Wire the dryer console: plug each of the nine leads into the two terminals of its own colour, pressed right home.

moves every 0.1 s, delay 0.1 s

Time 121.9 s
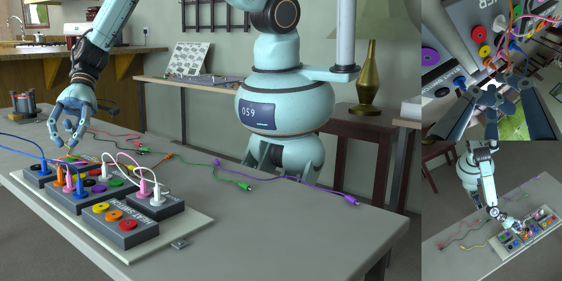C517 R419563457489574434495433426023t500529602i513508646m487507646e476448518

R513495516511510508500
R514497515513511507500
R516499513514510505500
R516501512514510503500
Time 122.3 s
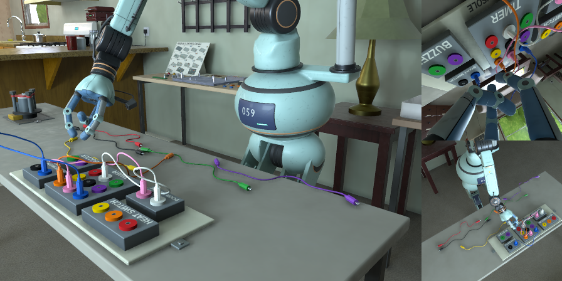C517 R425561465472582451489446416023t500529603i513508646m487507646e485437516

R515502511515510502500
R515503510515510502500
R515504509515509502500
R516506509515509502500
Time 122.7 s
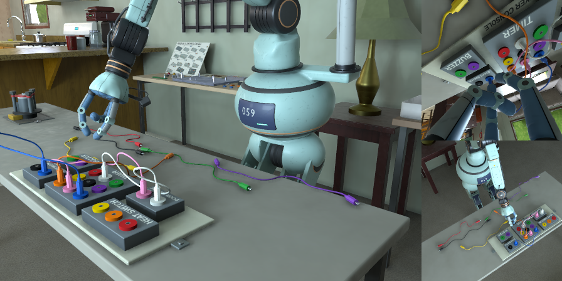C517 R431563470464590475477465409023t500529602i513508646m487507646e492433511

R516506508514510502500
R516506508514510503500
R517507508515509502500
R517508508515509501500
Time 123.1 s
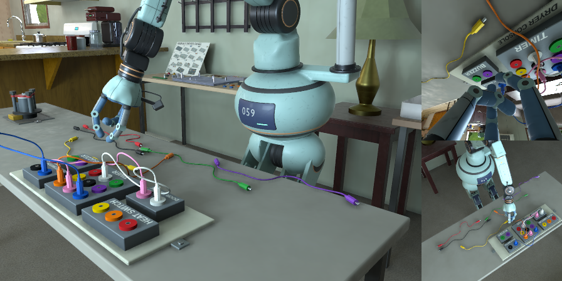C517 R438565474459591500465484408023t500529603i513508646m487507646e497434505

R517508509516509499500
R517508509516509497500
R516508508515508495500
R515508508514507493500
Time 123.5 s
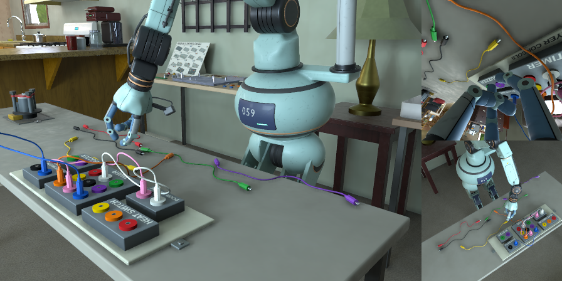C517 R445569479464590526453506412023t500529602i513508646m487507646e499439498

R514508509514507491500
R513508509513506490500
R512507508512506489500
R512507507511506488500
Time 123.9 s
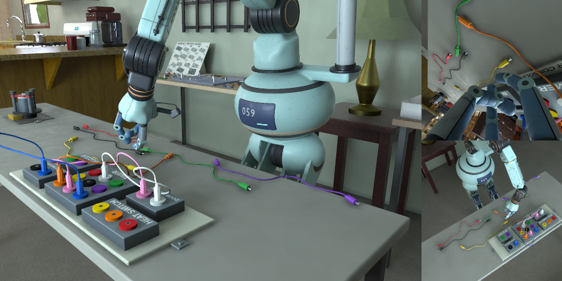C517 R452572483481587546448530420023t500529603i513508646m487507646e497447493

R511508507510505487500
R509508508510505486500
R509508508509505486500
R509508507508504485500
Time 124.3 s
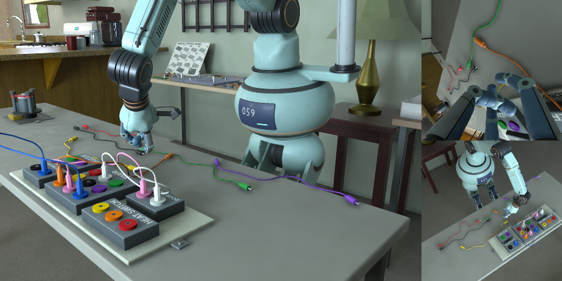C517 R457575487502581559451552430023t500529602i513508646m487507646e492457491

R508508507507504485500
R507509508506504485500
R506510508505504485500
R506511508505503485500
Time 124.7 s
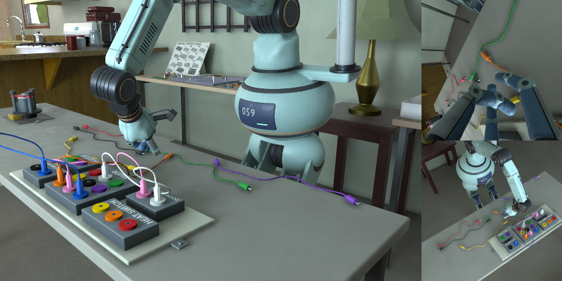C517 R461579490524572565461568438023t500529603i513508646m487507646e487469490

R504510508504503487500
R504510508503502491500
R502506505502501495500
hold
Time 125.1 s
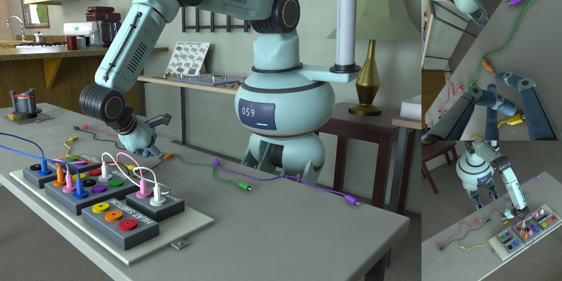C517 R463582493536565567470576443023t500529602i513508646m487507646e484478491

R500500500
hold
R500500501
R503502507
R506504513
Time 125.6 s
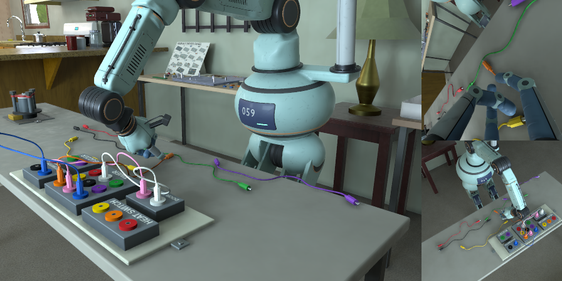C517 R463582494536565568470576443023t500529602i513508646m487507646e483477492

R507504515500499500500
R507504515
R507506514
R506508513
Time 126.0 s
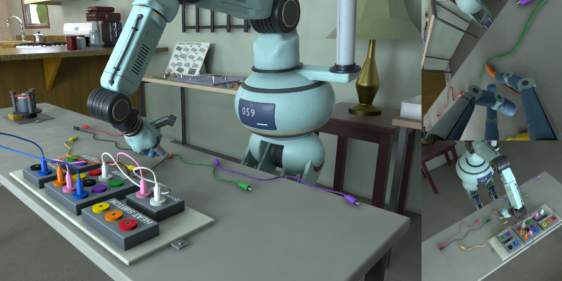C517 R467585501535565568470576443023t500529603i513508646m487507646e483474493

R504508509
R502508504
R501507501
R499505499
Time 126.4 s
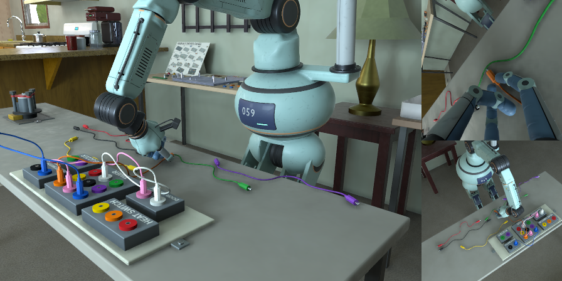C517 R468588503535564568470576443023t500529602i513508646m487507646e482476493

R499503499
Ri501503501m499503501
Ri501506502m498506502
Ri501508503m498508503
